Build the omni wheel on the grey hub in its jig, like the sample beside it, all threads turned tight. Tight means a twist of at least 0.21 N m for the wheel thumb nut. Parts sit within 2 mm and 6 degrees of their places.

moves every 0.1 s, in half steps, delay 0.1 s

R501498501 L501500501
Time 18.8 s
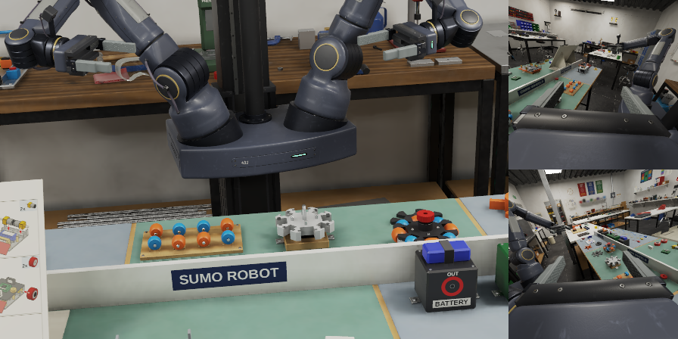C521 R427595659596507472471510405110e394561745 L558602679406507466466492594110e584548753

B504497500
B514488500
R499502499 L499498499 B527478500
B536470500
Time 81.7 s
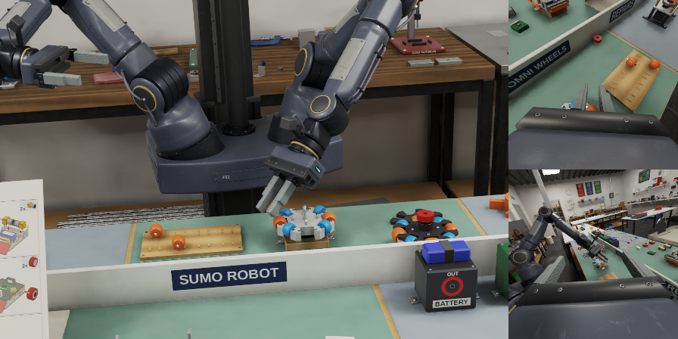C521 R416595637596507472471510405110e383561722 L491660601438564454440500580022e566572671

L381504539499544501500e442516461
L378506541499544501500e437524458
L382510537499542501500e434528458
L382512537499542501500e427530460
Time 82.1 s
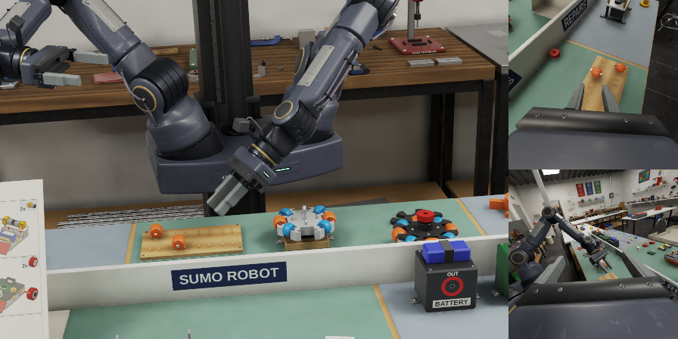C521 R416595637596507472471510405110e383561722 L466661608427563475467500594033e553576663

L396516535500540500500e430536463
L414520529500534500500e437536470
L438522519500522503500e452534477
L459520512500512503500e469526483
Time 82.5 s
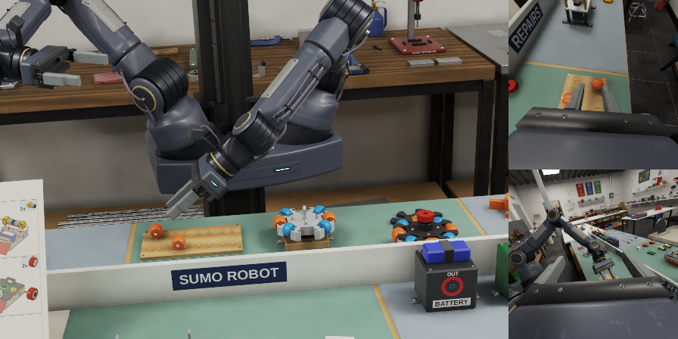C521 R416595637596507472471510405110e383561722 L445665614423563494493500600033e540583657

L480514506
L493506504
L500502503
hold
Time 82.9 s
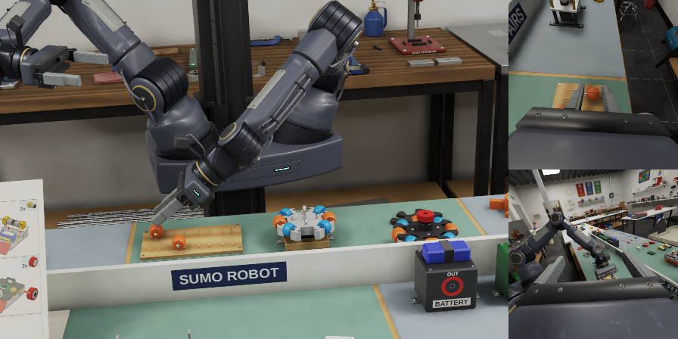C521 R416595637596507472471510405110e383561722 L441668615422563497496500600033e538585656

hold
hold
L499506501500502500500
L496512501500504500500
L496516501
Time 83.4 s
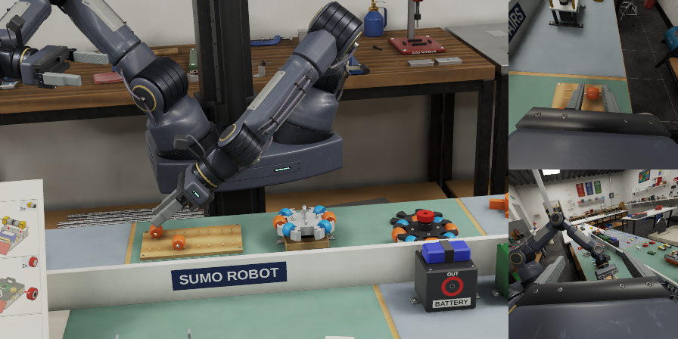C521 R416595637596507472471510405110e383561722 L441669615422563498497500600033e537586655

L496512501500502500495
L497508503
hold
L500500503497500500495
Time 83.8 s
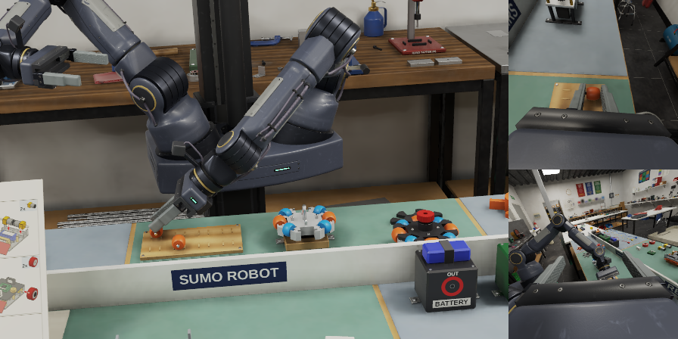C521 R416595637596507472471510405110e383561722 L440671615422563499498500600028e536588654

hold
L501500501500500500495
hold
L501500501500500500495
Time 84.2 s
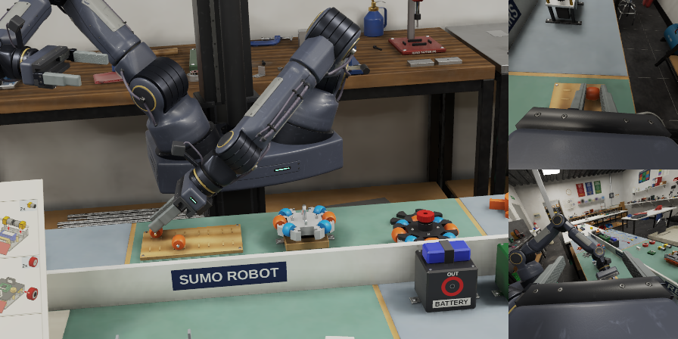C521 R416595637596507472471510405110e383561722 L440671615422563499498500600025e536588654

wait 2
L501490501
L506480503500498500500
L525468503500484500500
L552462502500468500500
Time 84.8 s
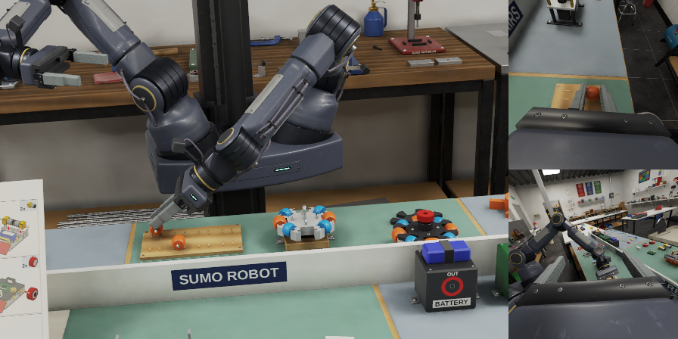C521 R416595637596507472471510405110e383561722 L442668615422563495494500600025e538585656

L586456499501444499500
L615456499500426497500
L632460502501418496500
L641466504503414497500
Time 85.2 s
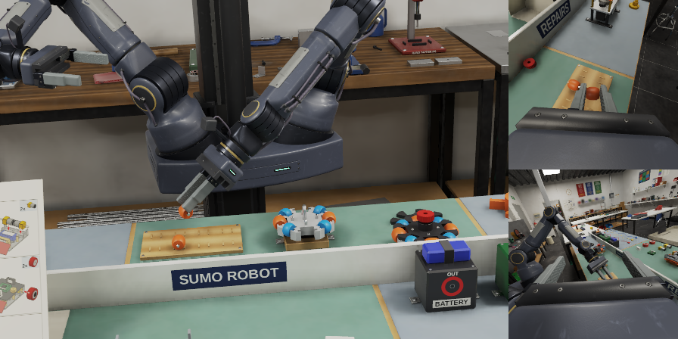C521 R416595637596507472471510405110e383561722 L459660615431564466456500590025e550575663

L644470504503412497500e553452565
L646476505503412497500e526450564
L647482507503412497500
L647492510503412497500
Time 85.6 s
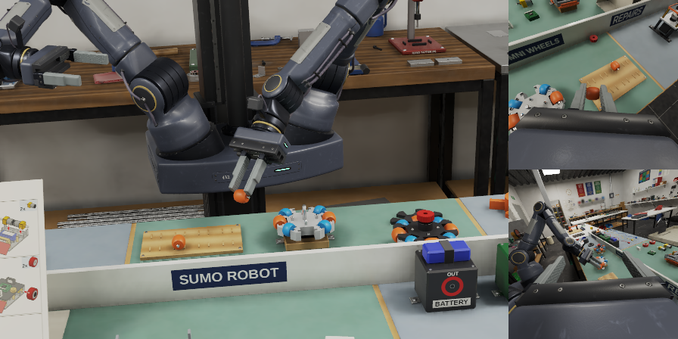C521 R416595637596507472471510405110e383562722 L492654616469566432409500541025e563563680

L631506511503418497500
L606520511503432500500
L566530505500458500500
L534534503500482500500
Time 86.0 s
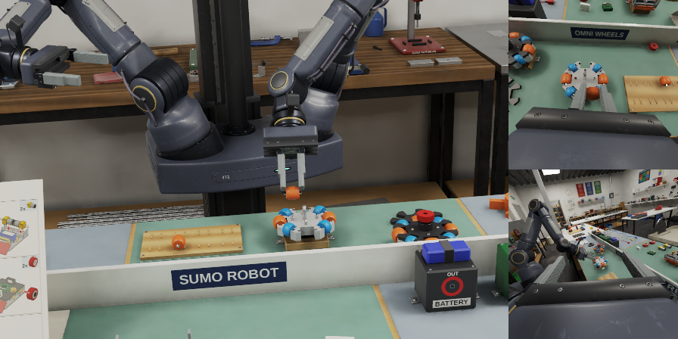C521 R416595637596507472471510405110e383561722 L513657617502567426400500497025e563560682

L510526501
L504514501
L501506501500500500500
hold
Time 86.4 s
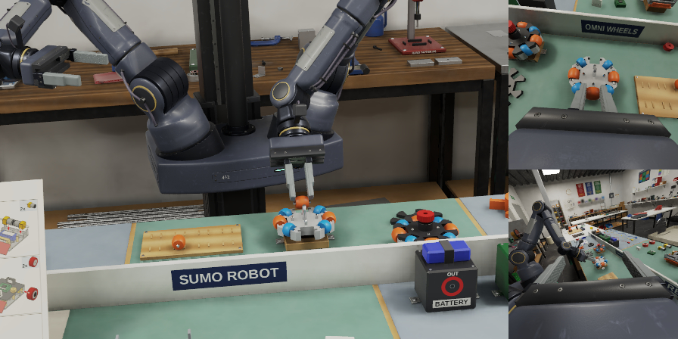C521 R416595637596507472471510405110e383561722 L516662617505567426400500494025e563564678

L500500503
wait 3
L501500501
L501502501
L501504501
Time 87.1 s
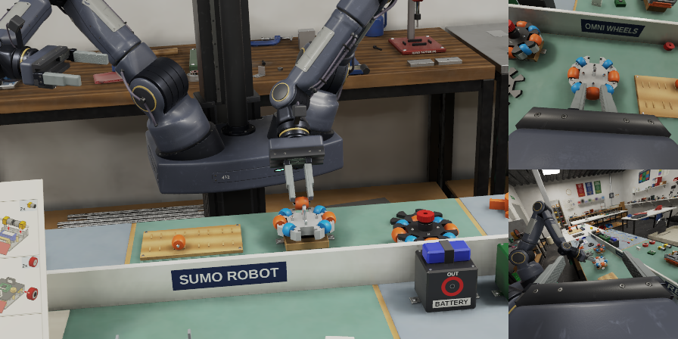C521 R416595637596507472471510405110e383561722 L516662617505567426400500494025e563564677

L500504503
hold
L501502501
L501504501
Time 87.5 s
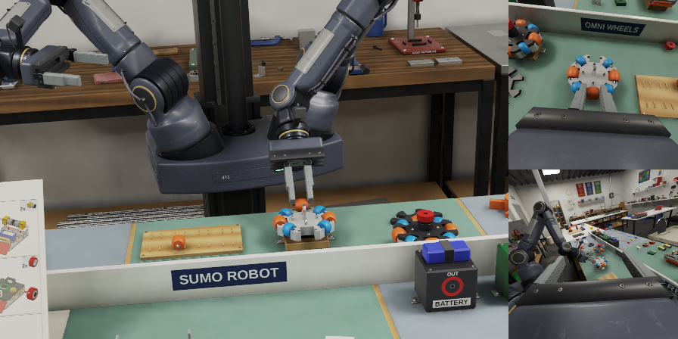C521 R416595637596507472471510405110e383561722 L516663617505567426400500494025e562565677

L503508503
L501508504
L500510503
L501508501
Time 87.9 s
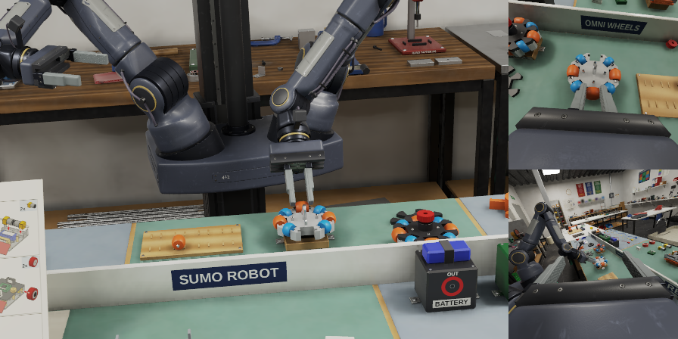C521 R416595637596507472471510405110e383561722 L516665617505567426400500494025e562566675

hold
hold
hold
hold
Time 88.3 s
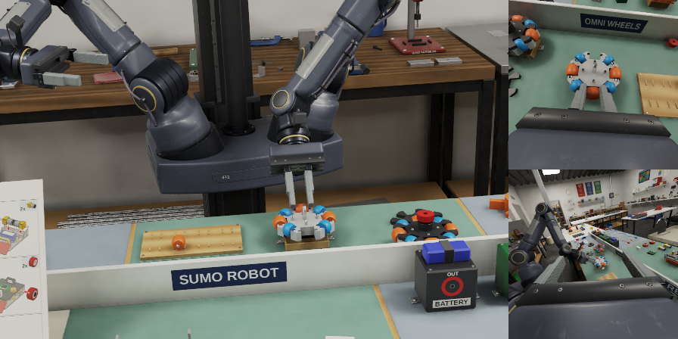C521 R416595637596507472471510405110e383561722 L516666617505568426400500494025e562567674

hold
L501498501500500500510
L501498501500500500505
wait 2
L500494503
L501480504
